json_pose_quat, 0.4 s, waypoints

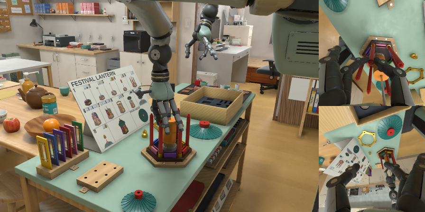R 503 -395 1126, 11 48 -87, -97 24 1, 59, tips 0 -39 145, 23 102 130, 0 37 146, -23 102 129. L 450 54 959, -5 3 -100, 84 -53 -6, 7, tips 0 12 143, 23 -78 145, 0 -12 146, -23 -89 140. Base. Camera 78 792 1310, 43 -84 -33, -89 -46 1
{"right": {"position": [0.503, -0.395, 1.126], "rotation": [0.198, -0.594, 0.763, 0.163], "gripper": 0.059, "thumb": [0.000, -0.039, 0.145], "index": [0.023, 0.102, 0.130], "middle": [0.000, 0.037, 0.146], "ring": [-0.023, 0.102, 0.129]}, "left": {"position": [0.450, 0.054, 0.959], "rotation": [0.026, -0.875, -0.483, 0.014], "gripper": 0.007, "thumb": [0.000, 0.012, 0.143], "index": [0.023, -0.078, 0.145], "middle": [0.000, -0.012, 0.146], "ring": [-0.023, -0.089, 0.140]}, "base": [0.000, 0.000, 0.000]}

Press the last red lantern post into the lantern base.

{"right": {"position": [0.503, -0.395, 1.127], "ring": [-0.023, 0.102, 0.130]}, "left": {"position": [0.450, 0.054, 0.964], "rotation": [0.025, -0.875, -0.483, 0.012], "gripper": 0.000, "thumb": [0.000, -0.013, 0.129], "middle": [0.000, 0.027, 0.120]}, "base": [0.000, 0.000, -0.001]}
